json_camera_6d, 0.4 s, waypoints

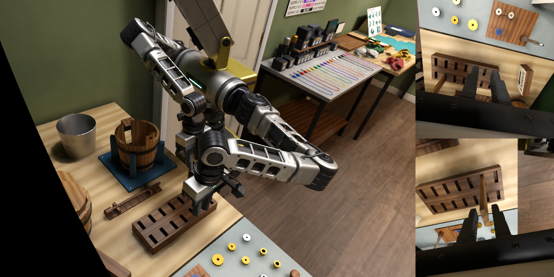R -45 79 953, -2 85 53, 71 -36 61, 25. L -18 181 753, -14 77 62, -71 36 -61, 22. Base. Camera 864, 14 -77 -62
{"right": {"position": [-0.045, 0.079, 0.953], "rotation": [-0.705, -0.384, 0.596, 0.709, -0.360, 0.606], "gripper": 0.025}, "left": {"position": [-0.018, 0.181, 0.753], "rotation": [0.692, 0.528, -0.492, -0.708, 0.361, -0.608], "gripper": 0.022}, "base": [0.000, 0.000, 0.000]}

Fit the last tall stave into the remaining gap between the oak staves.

{"right": {"position": [-0.045, 0.078, 0.952], "rotation": [-0.705, -0.384, 0.596, 0.709, -0.359, 0.607], "gripper": 0.000}, "left": {"position": [-0.018, 0.181, 0.753], "rotation": [0.692, 0.528, -0.492, -0.707, 0.361, -0.608], "gripper": 0.022}, "base": [0.000, 0.000, 0.000]}
